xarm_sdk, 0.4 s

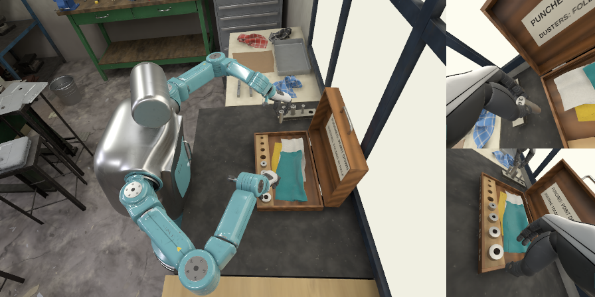R 493 -114 133, -1 0 -100, 64 77 0, 51, tips 15 14 125, 21 79 126, 4 80 126. L 583 289 148, 1 1 -100, -95 -30 -1, 12, tips 15 -32 125, 21 -58 126, 4 -58 126. Base. Camera 461 -613 1005, -13 63 -77, 99 5 -12
right.set_servo_cartesian([492.7, -113.8, 132.7, -179.7, -0.2, 140.1])
right.set_gripper_position(448)
right.move_thumb(14.7, 13.9, 124.6)
right.move_index(20.6, 79.1, 126.0)
right.move_middle(4.2, 79.9, 125.7)
left.set_servo_cartesian([583.2, 289.3, 147.5, -179.5, 0.4, -72.5])
left.set_gripper_position(103)
left.move_thumb(14.8, -31.7, 124.6)
left.move_index(20.9, -58.2, 126.2)
left.move_middle(4.0, -58.4, 125.7)
base.move(0.0, 0.0, 0.0)

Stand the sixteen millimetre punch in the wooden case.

right.set_servo_cartesian([492.5, -114.1, 132.7, -179.7, -0.2, 140.1])
right.set_gripper_position(452)
right.move_thumb(14.8, 13.8, 124.6)
right.move_index(20.6, 79.3, 126.0)
left.set_servo_cartesian([537.9, 240.6, 138.2, -179.8, 0.2, -79.8])
left.set_gripper_position(0)
left.move_thumb(17.7, -49.5, 118.6)
left.move_index(20.6, -45.9, 121.9)
left.move_middle(4.4, -52.6, 123.3)
base.move(-0.1, -0.1, 0.0)
